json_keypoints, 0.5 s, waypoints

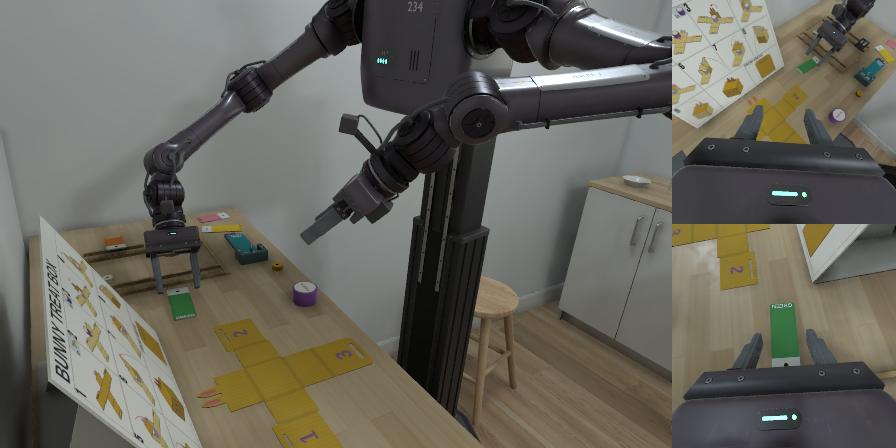R 543 -179 856, 17 65 -74, 97 -25 0, 63. L 450 167 1091, 41 -58 -71, -82 -58 0, 59. Base. Camera 874 717 1379, -60 -71 -38, -78 63 5
{"right": {"points": [522.9, -257.1, 944.8, 503.1, -169.2, 855.5, 583.4, -189.8, 855.8]}, "left": {"points": [401.4, 236.7, 1175.8, 418.0, 144.5, 1091.1, 482.5, 190.0, 1091.0]}, "base": [0.0, 0.0, 0.000]}

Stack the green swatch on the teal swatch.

{"right": {"points": [525.5, -248.6, 924.4, 504.8, -160.6, 835.2, 585.1, -181.2, 834.8]}, "left": {"points": [402.2, 237.0, 1175.7, 418.8, 144.8, 1091.0, 483.2, 190.2, 1090.9]}, "base": [0.1, -0.1, 0.000]}
